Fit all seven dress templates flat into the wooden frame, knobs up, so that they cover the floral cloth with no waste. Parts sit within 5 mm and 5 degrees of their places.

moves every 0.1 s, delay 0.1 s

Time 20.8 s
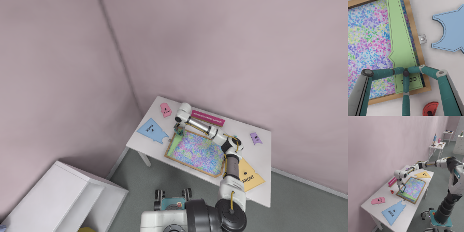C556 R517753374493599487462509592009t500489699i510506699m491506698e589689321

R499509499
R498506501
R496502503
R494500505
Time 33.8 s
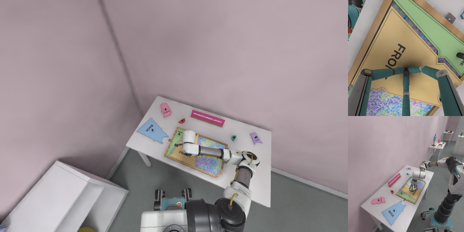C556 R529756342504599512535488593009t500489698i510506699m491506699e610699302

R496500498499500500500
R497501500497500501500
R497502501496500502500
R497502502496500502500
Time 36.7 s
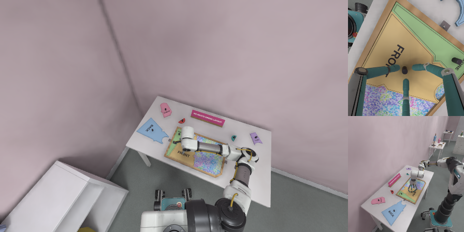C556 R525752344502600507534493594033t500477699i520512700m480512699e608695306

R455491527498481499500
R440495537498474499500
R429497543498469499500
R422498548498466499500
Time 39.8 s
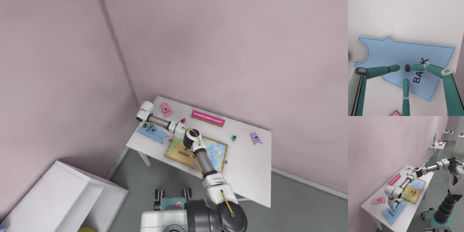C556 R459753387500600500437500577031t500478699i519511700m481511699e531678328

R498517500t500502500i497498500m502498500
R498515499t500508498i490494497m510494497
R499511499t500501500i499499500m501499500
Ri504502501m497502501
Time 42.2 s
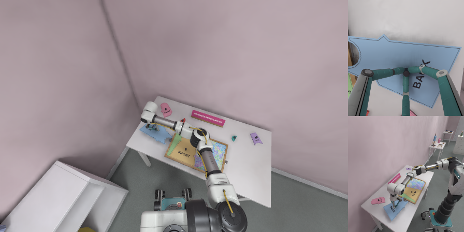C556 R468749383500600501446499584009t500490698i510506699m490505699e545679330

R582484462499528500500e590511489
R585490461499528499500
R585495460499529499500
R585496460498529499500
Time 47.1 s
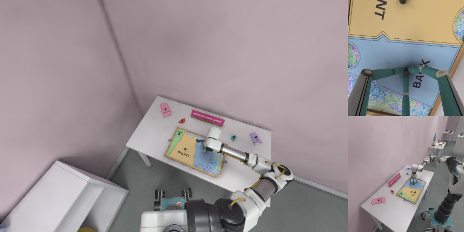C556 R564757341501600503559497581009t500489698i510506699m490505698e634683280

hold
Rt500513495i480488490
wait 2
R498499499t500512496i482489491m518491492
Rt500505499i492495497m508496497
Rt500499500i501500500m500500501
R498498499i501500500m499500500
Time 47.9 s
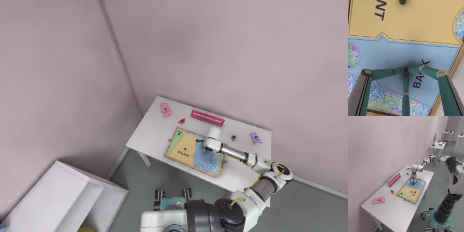C556 R564757341501600503559497581010t500489699i510506699m489506699e633683281

Rt500498500i501501500m499501500
Rt500498500i502501500m499501499
Rt500496500i503502500m498501499
R499499499t500492500i508504500m493505499
Rt500492500i507504500m493505500
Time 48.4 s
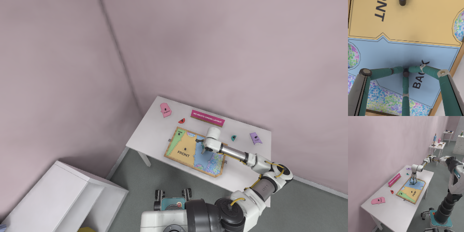C556 R563757341501600503559497581017t500485699i513508699m486507699e633683281

Rt500495501m495503501
Rt500498501
R499497499i501500500
R499495499
R500489499
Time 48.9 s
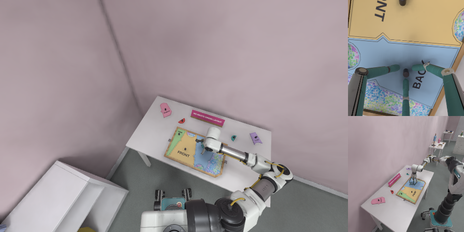C556 R564757341501600503559497581034t500477700i520511699m479512699e634683281

R502483500
R510477502500499500500
R520473505
R536474509500497500500
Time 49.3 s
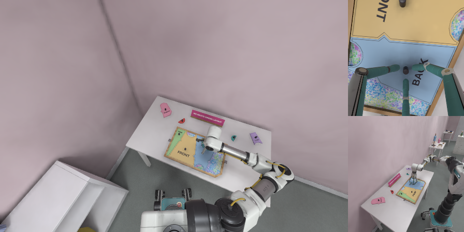C556 R564753341501600503559497581034t500477700i520511699m479512699e634681281

R552477512500496500500
R567483517500495500500
R579489519499494500500
R586494522499493499500
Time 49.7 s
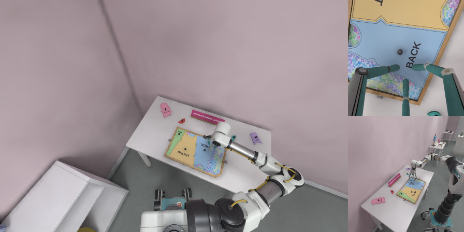C556 R578747345500600503556498583034t500477700i520511699m479512699e639675275

R590497522499493499500
R591497523500493499500
R592498522500493500500e506488487
R592498522500493500500e503490495
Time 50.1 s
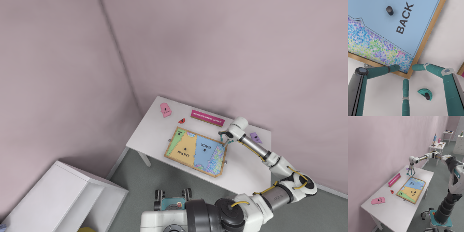C556 R604746352500600501550499587034t500477700i520511699m479512699e643669267

R592498523500493499500
R591498522500493499500
R591498523500493499500
R590501522500493499500
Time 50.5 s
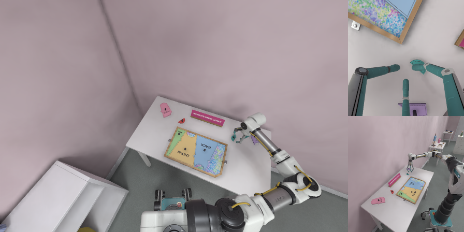C556 R633746359500600501544500590034t500477700i520511699m479512699e643667266

R588505521500493499500
R580511519500493499500
R570516517500494499500
R553516512500495499500
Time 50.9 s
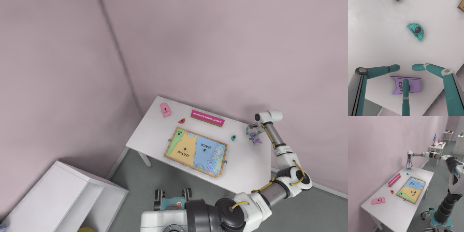C556 R660747366499600500537500593034t500477700i520511699m479512699e639670275

R536513508
R521508503
hold
hold
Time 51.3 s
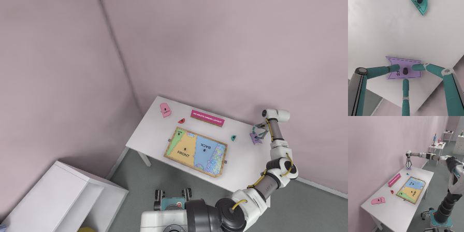C556 R674752369499600500533500594034t500477700i520511699m479512699e633673285

hold
hold
hold
hold
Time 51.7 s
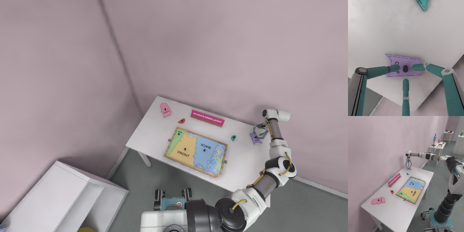C556 R675752369500600500533500594034t500477700i520511699m479512699e632673286

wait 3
R498502498t500504500i497499500m503498500
R498507498500500499500t500504499m504498499
R498513498t500509497i490494497m511494497
R498517499t500501500i501500500m501500500
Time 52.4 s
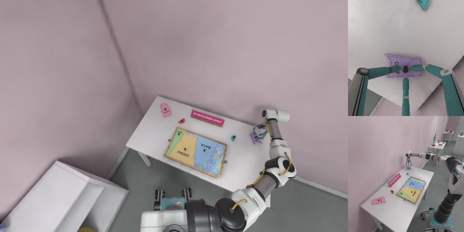C556 R675754369500600500533500594026t500481699i517510699m483510699e632674286

R498515499t500505499i495497498m505497498
R498511499t500497502i503502502m497502502
Rt500497501
hold
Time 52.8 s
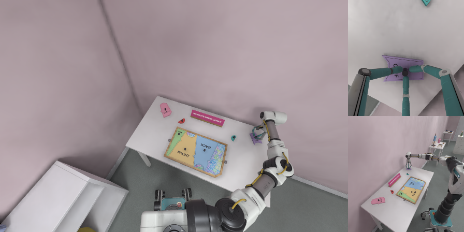C556 R675759369500600500533500594021t500483699i515508699m486508699e631676287

hold
hold
Rt500503500i498499500m503498500
Rt500505500i496498500m505497500
R498498498t500505500i496498500
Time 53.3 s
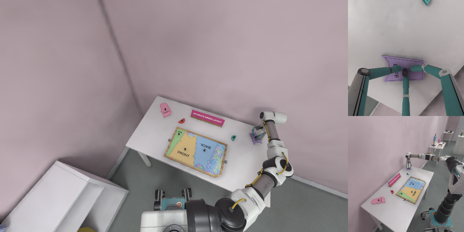C556 R675759369501600500533500594021t500483699i515509699m486508700e631676287

Rt500504500i496498500m503498500
Rt500505499i494497498m506496498
Rt500508497i490494496m512493495
Rt500505498i495497498m508495497
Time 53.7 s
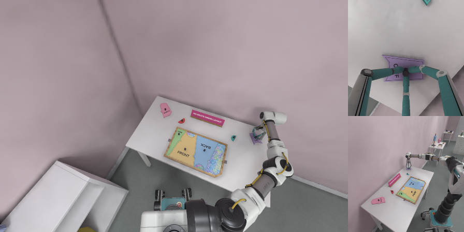C556 R675759369501600500533500594012t500487699i510506699m490506700e631676287

R498496498t500505498i495497498m508495497
R497492498t500507498i492496497m510493496
R493486496500501500500t500508497i491495496m511492495e503493497
R487480494500502500500
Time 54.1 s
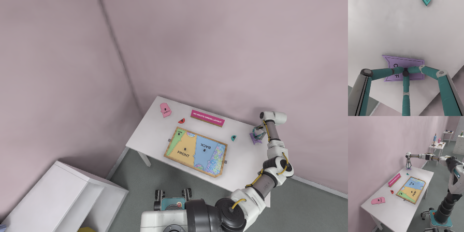C556 R675758369501600500533500594011t500488699i510506698m490506699e631676287

R476474490500505500500
R463471486500508500500
R447473480500512500500
R435477476500515501500
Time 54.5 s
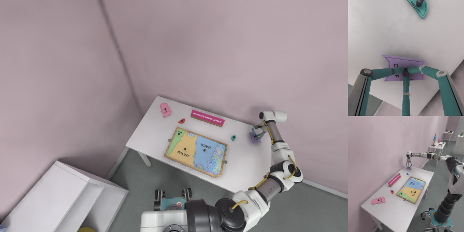C556 R668751367501600500538500593010t500488699i509505698m490506699e636672280

R426484472500517501500
R421490470500518501500t500510497i489494496m513490494
R418495470500518502500t500511496i487493495m515489493
R418497470501518502500t500512496m516489493
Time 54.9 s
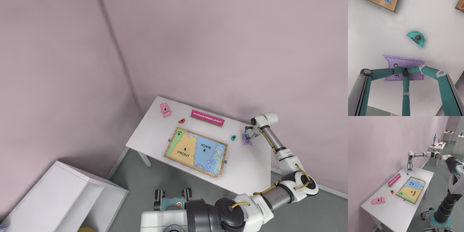C556 R647747360501600500553499585010t500488699i509505698m490506699e642668268

R418499470501518503500
R419500470500519503500
R420503470500519504500
R423506471500518504500
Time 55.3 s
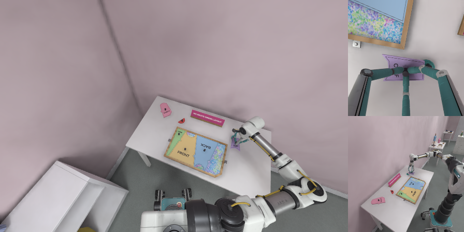C556 R622747351500600501568499573010t500488699i509505698m490506699e644666261

R431511474501516505500t500508497i492496497m510492495
R441514477501513504500
R456514483500510504500
R469511488500507503500e500501500
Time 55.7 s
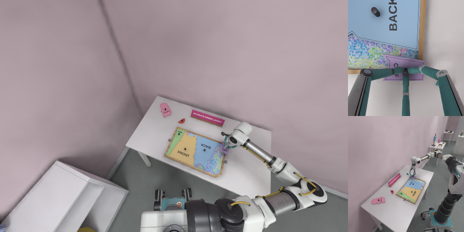C556 R602750344496600503580501561010t500488698i509506698m490506699e645666260

R482506493
hold
hold
Ri493494497m511492495
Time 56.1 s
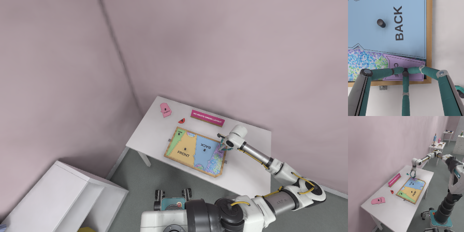C556 R596753342494600503582503557010t500488698i509506698m490506699e645667261

hold
hold
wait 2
R500499500
hold
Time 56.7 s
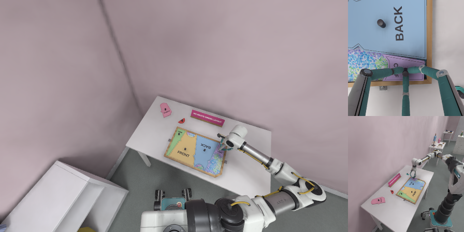C556 R596753342494600503582503557010t500487698i509505698m490505699e645667261

hold
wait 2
R499502499500498499500
R500505499499496499500
R500508499
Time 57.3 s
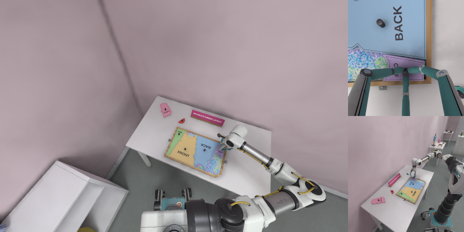C556 R596753342494600503582503557010t500487698i509505698m490505699e644667261

R500508500
R501506500
R503503501
R504501502500500499500
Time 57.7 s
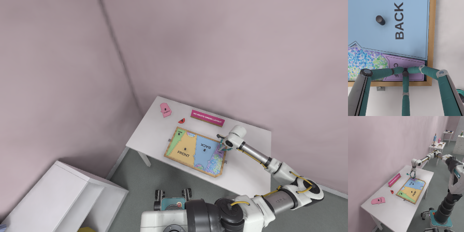C556 R596756342495600502580503560010t500487698i509505698m490505699e644668262

R504500503499500498500
R502500504499500496500
R500500505498500495500
R499501503498500495500
